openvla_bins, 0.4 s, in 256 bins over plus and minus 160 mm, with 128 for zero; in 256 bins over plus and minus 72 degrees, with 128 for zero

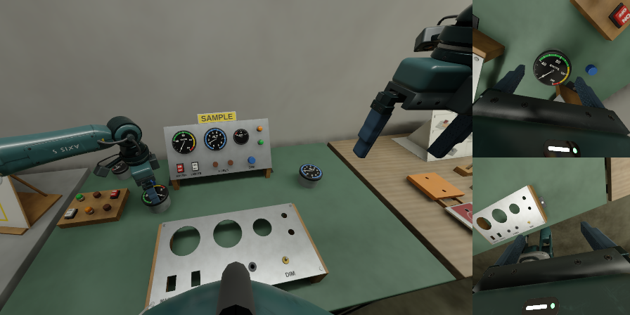R 255 -14 270, 0 77 64, 100 0 0, 110. L -270 97 555, 0 77 64, -52 -55 66, 99. Base. Head 0 40. Camera 524, 0 -77 -64

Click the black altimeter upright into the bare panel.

128 128 128 128 128 128 255 126 131 131 128 124 124 229 128 128 128 128 128
